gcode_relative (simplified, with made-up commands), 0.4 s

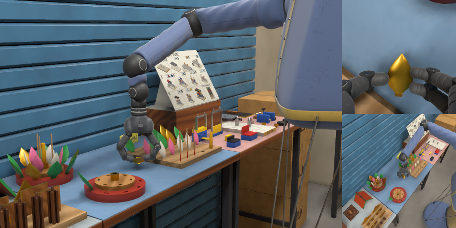R 663 -243 10, 2 2 -100, 97 23 2, 36, tips 0 -29 158, 15 29 160, -15 30 160. Base. Camera 274 1370 503, 16 -97 -19, -99 -16 -1

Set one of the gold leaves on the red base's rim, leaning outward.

G91 G1 X0.3 Y0.4 Z7.5 A0.0 B0.0 C0.0 S32.9
